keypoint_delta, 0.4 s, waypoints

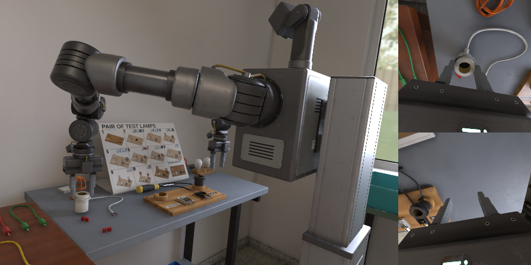R 115 307 1258, 0 100 0, 69 0 73, 60. L -351 337 844, 1 100 0, 79 0 61, 45. Base. Camera 403, 1 12 99, 100 -9 0

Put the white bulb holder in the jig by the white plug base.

R500499498500501502500500502 L500411500493501494508501506 B500500499
